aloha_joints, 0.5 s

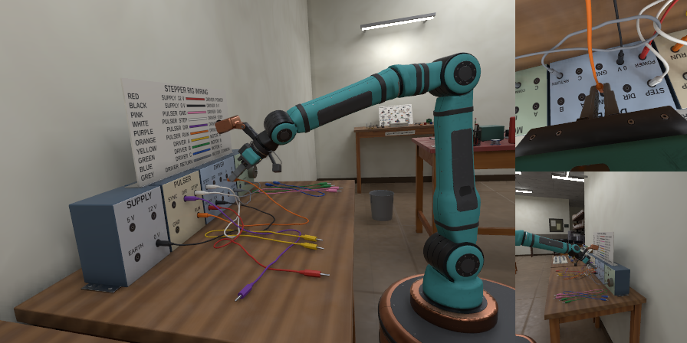R joints -40 -3 109 -32 32 43, 650 407 117, 71 23 -66, -31 95 0, 11. Camera 3 1161 310, 58 -80 -18, -81 -57 -9
[-0.691, -0.049, 1.899, -0.558, 0.552, 0.748, 0.10]

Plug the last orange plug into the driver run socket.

[-0.689, -0.039, 1.887, -0.552, 0.562, 0.742, 0.00]
